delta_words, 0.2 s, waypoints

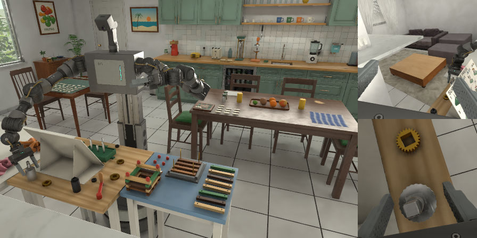R -854 814 1145, 42 88 -20, -42 0 -91, 73. L -223 310 1136, -94 7 -34, -29 37 88, 110. Base. Camera 880, 0 40 92, 100 1 0

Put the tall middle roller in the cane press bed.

R right 0 tipaway 0 L right 0 B500500500
